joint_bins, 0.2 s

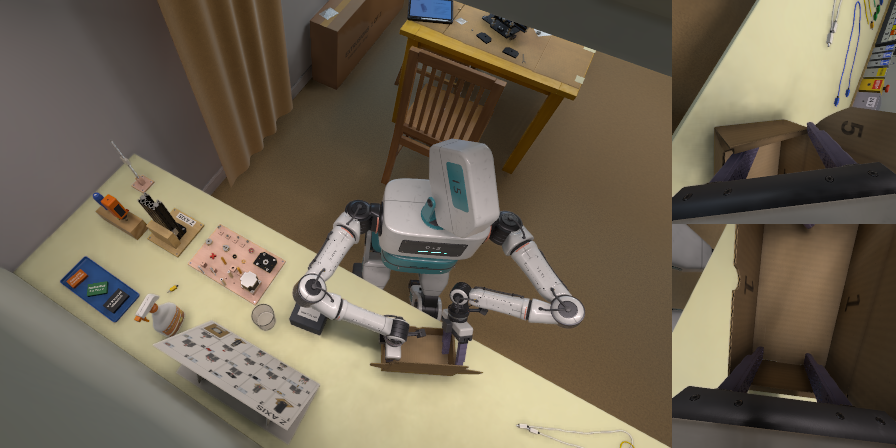R joints 99 28 -112 110 -88 71 -11, 400 -97 735, 0 0 -100, 100 1 0, 75. L joints 98 30 -119 137 37 -88 43, 431 122 776, 67 4 -74, 70 26 66, 84. Torso joints 229. Base. Camera 699 -278 2233, -46 -3 -89, -8 100 1

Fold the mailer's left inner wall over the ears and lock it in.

128 129 128 136 125 127 156 149 133 138 123 127 120 149 107 154 129 128 128 128
